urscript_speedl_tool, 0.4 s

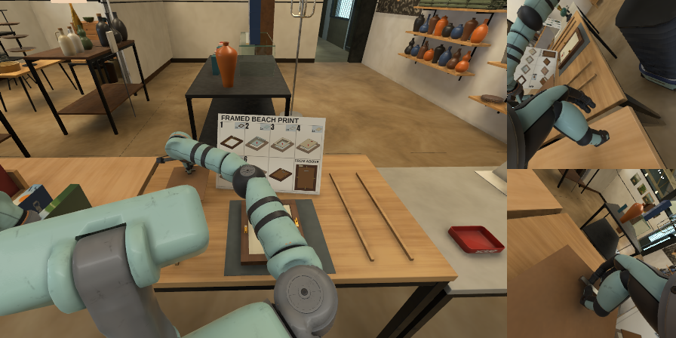R -245 561 749, 5 100 1, -5 -1 100, 0, tips 15 29 91, 16 45 91, 6 38 53. L -476 535 361, -17 98 6, -92 -14 -35, 45, tips 12 -11 104, 18 -68 105, 3 -68 105. Base. Camera 632, 0 59 81, 100 -1 0

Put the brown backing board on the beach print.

speedl(in_tool([-0.098, -0.132, -0.036, -0.07, -0.16, -0.11]), a=5) # right
rq_move(255) # right
set_thumb([0.000, 0.000, 0.000]) # right
set_index([0.000, 0.000, 0.000]) # right
set_middle([0.000, 0.000, 0.000]) # right
speedl(in_tool([-0.002, 0.001, 0.000, 0.04, 0.00, 0.02]), a=5) # left
rq_move(112) # left
set_thumb([0.000, 0.000, 0.000]) # left
set_index([0.000, 0.000, 0.000]) # left
set_middle([0.000, 0.000, 0.000]) # left
set_base([0.000, 0.000, 0.000])
